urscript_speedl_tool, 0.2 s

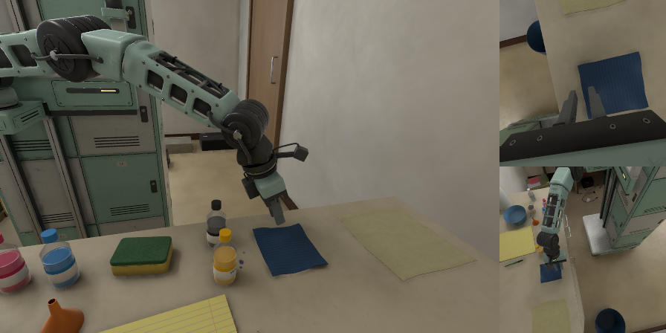R 76 325 451, 35 93 8, 28 -2 -96, 22. Camera 1166, 2 42 91, 100 -5 0

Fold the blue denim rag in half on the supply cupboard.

speedl(in_tool([-0.001, 0.002, 0.010, 0.00, 0.00, 0.00]), a=5)
rq_move(205)
